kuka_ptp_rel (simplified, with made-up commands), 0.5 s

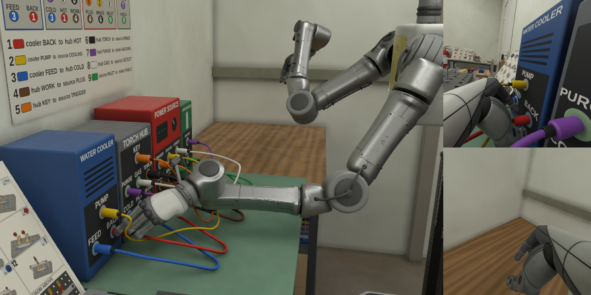R joints 57 -5 49 131 -42 -116 6, 504 -441 293, 37 21 -91, 43 -90 -3, 18, tips 15 27 134, 16 75 136, 7 47 80, -11 43 71. L joints 24 21 8 65 -43 -47 117, 751 595 66, 75 19 -64, 0 -96 -28, 17, tips 15 -27 134, 16 -74 135, 6 -47 82, -11 -43 72. Torso joints 740. Base. Camera 330 1410 507, 23 -94 -27, -97 -23 0

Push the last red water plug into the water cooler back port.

L: PTP_REL {A1 -6.69, A2 0.29, A3 0.56, A4 25.26, A5 12.61, A6 -15.26, A7 -17.76}
L: GRIP(16.2)
L: SET_middle({middle_x 0.2, middle_y 0.4, middle_z -1.5})
